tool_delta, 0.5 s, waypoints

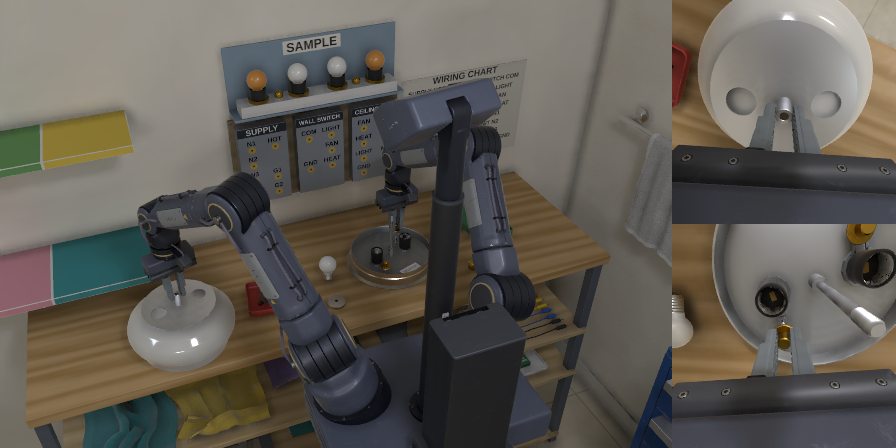R 140 1103 1523, -1 100 0, -90 -1 -44, 13. L -404 1026 1167, 0 100 0, -81 0 -58, 17. Base. Camera 2042, -2 58 81, 100 3 0

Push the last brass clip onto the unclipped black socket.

R502498526500500500487 L500500500500500500497 B500500500
